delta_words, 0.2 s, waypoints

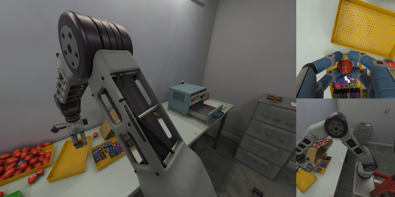R -359 438 434, -1 100 0, -59 0 81, 10, tips 19 -13 145, 18 13 145, -18 13 145, -18 -13 145. Base. Camera 592, 0 38 92, 100 0 0

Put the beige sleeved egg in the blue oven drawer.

R right 47 up 33 near 16 ccw 9 tipright 1 close 10t500505498i500491497m500492497r500509496
